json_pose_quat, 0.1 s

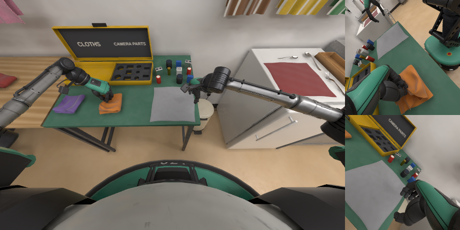R 455 -105 116, -1 -1 -100, 97 24 -1, 47, tips 15 16 125, 21 78 125, 4 78 125, -12 79 121, -27 81 109. L 480 366 55, -1 18 -98, -9 98 18, 0, tips 13 -39 125, 21 -50 125, 3 -52 126, -12 -47 122, -28 -49 109. Base. Head 0 57. Camera 90 0 567, 50 0 -87, 0 -100 0
{"right": {"position": [0.455, -0.105, 0.116], "rotation": [0.003, -0.615, -0.789, 0.006], "gripper": 0.047, "thumb": [0.015, 0.016, 0.125], "index": [0.021, 0.078, 0.125], "middle": [0.004, 0.078, 0.125], "ring": [-0.012, 0.079, 0.121], "little": [-0.027, 0.081, 0.109]}, "left": {"position": [0.480, 0.366, 0.055], "rotation": [0.001, 0.044, -0.995, -0.092], "gripper": 0.000, "thumb": [0.013, -0.039, 0.125], "index": [0.021, -0.050, 0.125], "middle": [0.003, -0.052, 0.126], "ring": [-0.012, -0.047, 0.122], "little": [-0.028, -0.049, 0.109]}, "base": [0.000, 0.000, 0.000], "head": [-0.002, 0.998]}

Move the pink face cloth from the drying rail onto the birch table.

{"right": {"position": [0.455, -0.104, 0.116], "middle": [0.005, 0.078, 0.126], "ring": [-0.012, 0.079, 0.122], "little": [-0.027, 0.081, 0.110]}, "left": {"position": [0.483, 0.358, 0.074], "rotation": [0.004, 0.044, -0.995, -0.094], "thumb": [0.019, -0.071, 0.110], "index": [0.019, -0.032, 0.117], "middle": [0.005, -0.042, 0.121], "ring": [-0.012, -0.047, 0.121]}, "head": [0.001, 0.998]}
